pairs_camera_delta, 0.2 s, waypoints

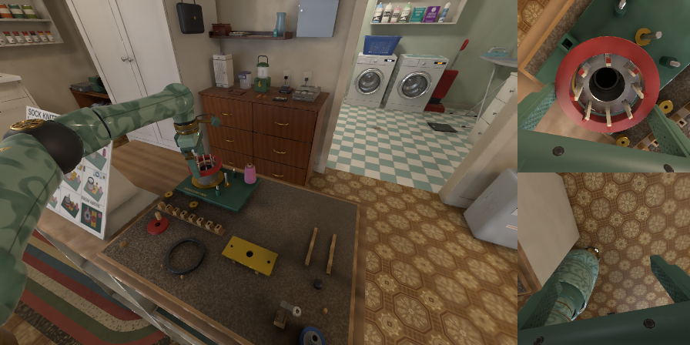R 447 174 162, 0 80 60, 91 25 -33, 110. L -199 -30 654, 8 79 61, 9 60 -79, 109. Base. Camera 469, 0 -80 -60

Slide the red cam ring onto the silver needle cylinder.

R: position x=+0 y=+0 z=+0 | L: position x=-1 y=+1 z=+0 grip=-9 | base forward=+0 left=+0 turn_left=+0.0
